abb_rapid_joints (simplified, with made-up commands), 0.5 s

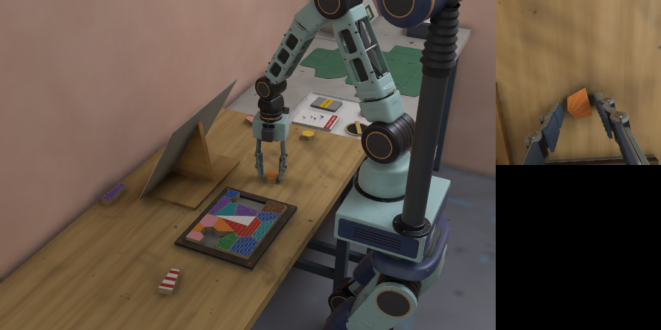R joints 12 23 -1 128 0 30 -115, 389 -82 32, -1 0 -100, -98 -22 1, 50. Torso joints 368. Base. Camera -299 1390 1086, 39 -75 -54, -89 -46 -1
MoveAbsJ [12.2,22.9,-0.6,128.0,0.2,29.7,-115.4], v10, fine, tool0;
g_MoveTo 50.4;
Set_torso [368.5];
Set_base [0.0,0.0,0.0];

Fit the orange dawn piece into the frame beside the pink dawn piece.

MoveAbsJ [12.6,22.8,-0.3,128.3,0.4,29.3,-116.1], v10, fine, tool0;
g_MoveTo 28.4;
Set_base [0.2,0.2,0.0];
